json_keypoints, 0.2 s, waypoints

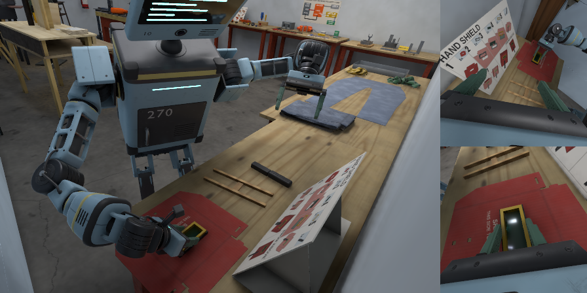R 506 -92 843, -31 70 -64, 92 40 0, 50. L 433 293 1156, 48 -55 -68, -74 -67 2, 109. Base. Camera 991 -276 1468, -75 41 -52, 44 89 7
{"right": {"points": [543.3, -176.2, 920.4, 474.5, -105.7, 843.4, 538.5, -77.9, 843.3]}, "left": {"points": [375.7, 358.8, 1238.0, 385.5, 249.4, 1157.4, 480.9, 336.2, 1154.5]}, "base": [0.0, 0.0, 0.000]}

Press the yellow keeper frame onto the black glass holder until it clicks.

{"right": {"points": [543.4, -175.7, 920.8, 463.6, -110.5, 843.5, 549.4, -73.1, 843.2]}, "left": {"points": [377.3, 354.8, 1228.2, 376.4, 247.7, 1144.7, 479.2, 322.3, 1144.5]}, "base": [0.1, 0.0, 0.000]}
